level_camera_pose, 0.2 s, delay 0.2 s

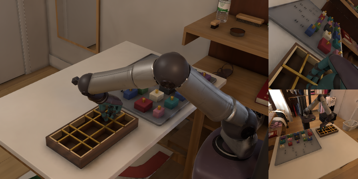R -53 833 1116, 1 100 0, 65 -1 76, 4, tips 15 36 124, 24 54 126, 6 55 126, -10 43 56, -22 42 51. Base. Camera 880, 3 53 85, 100 -6 0
R487708529501600500565499576004t500500500i500500500m500500500r500500500l500500500 B500500500

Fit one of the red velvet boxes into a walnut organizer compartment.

R499695540501600500552500585026t500490500i500513499m500513500r500499504l500499504
